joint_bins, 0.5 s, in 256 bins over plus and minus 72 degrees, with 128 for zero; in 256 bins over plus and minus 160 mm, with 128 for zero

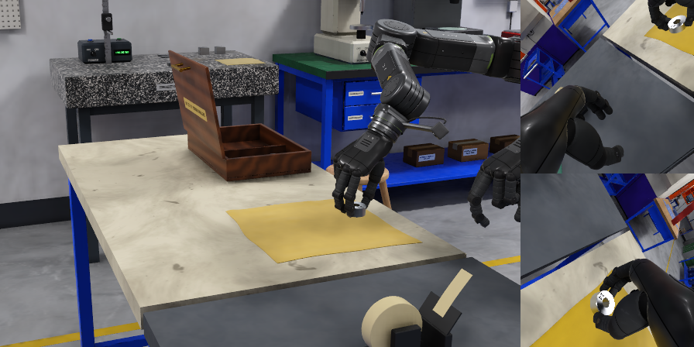R joints 101 13 -106 83 62 -62 58, 579 11 90, 6 -17 -98, 94 35 0, 30, tips 16 24 124, 24 69 125, 6 68 125, -10 40 59, -21 39 53. L joints 48 55 -28 122 56 -92 34, 459 267 141, 0 0 -100, -99 16 0, 50, tips 15 -14 124, 23 -80 126, 6 -79 125, -10 -40 66, -21 -39 60. Torso joints 287. Base. Camera 1220 1151 535, -35 -89 -28, -93 37 0

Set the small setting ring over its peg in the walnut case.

131 135 131 134 132 130 117 39 128 129 128 128 127 128 128 128 128 128 129 127 128 129 127 128 128 128 128 128 128 128 133 128 128 128 128 128 128 128 128 128 128 128 128 128 128 128 128 128 128 128
